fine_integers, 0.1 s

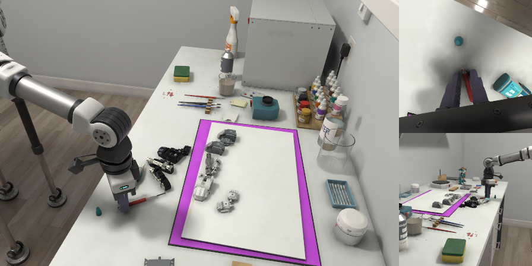R 795 -369 16, 0 -1 -100, -58 82 -1, 18. Camera 1045 -841 611, -12 79 -60, 98 17 3
79483,-36911,1649,9516,-29931,163,1765

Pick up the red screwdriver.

79434,-36934,1652,9512,-29937,178,1765
